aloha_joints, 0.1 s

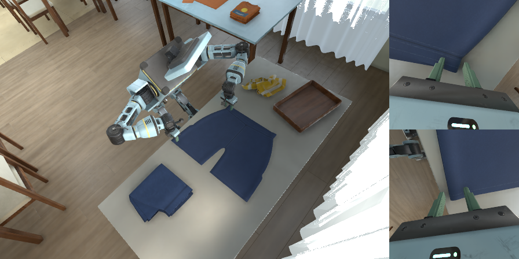R joints 146 70 -111 139 -86 84 -23, 362 -283 27, 0 0 -100, 100 2 0, 44. L joints 135 38 -101 112 -84 83 -17, 476 149 26, -1 0 -100, -100 0 1, 44. Torso joints 289. Base. Camera 1132 -661 1404, -43 32 -84, 72 69 -11
[2.350, 0.662, -1.755, 1.958, -1.461, 1.449, -0.293, 0.40, 2.548, 1.219, -1.942, 2.432, -1.503, 1.462, -0.402, 0.40, 0.289, 0.000, 0.000, 0.000]

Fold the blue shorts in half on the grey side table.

[2.335, 0.664, -1.763, 1.961, -1.479, 1.437, -0.291, 0.40, 2.524, 1.225, -1.953, 2.436, -1.535, 1.447, -0.401, 0.40, 0.289, 0.000, 0.000, 0.000]
